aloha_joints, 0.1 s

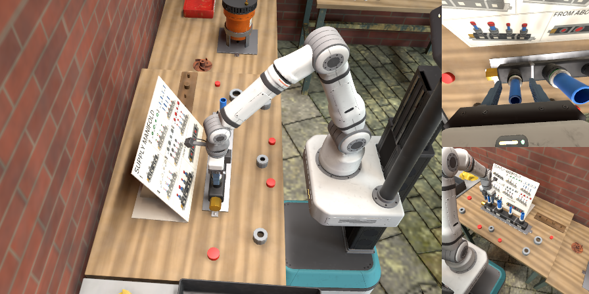R joints -15 18 116 0 46 18, 497 118 113, 0 0 -100, -5 -100 0, 59. Torso joints 429. Base. Camera 476 941 1276, 1 -63 -78, -100 -2 1
[-0.266, 0.317, 2.025, -0.006, 0.800, 0.319, 0.54, 0.429, 0.000, 0.000, 0.000]

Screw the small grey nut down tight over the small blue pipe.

[-0.266, 0.260, 1.982, -0.005, 0.900, 0.270, 0.54, 0.430, 0.000, 0.000, 0.000]
